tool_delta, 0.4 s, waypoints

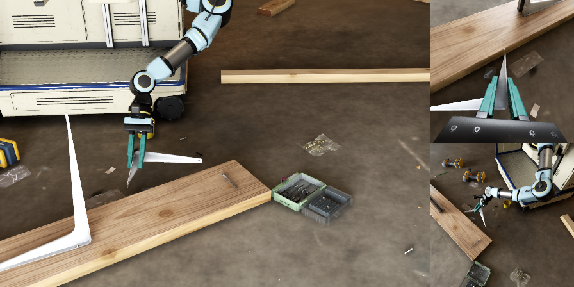R -247 855 1303, -7 78 -63, -99 0 11, 21. Camera 924, -1 52 86, 100 1 0

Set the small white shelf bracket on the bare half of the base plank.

R512500485500500500479
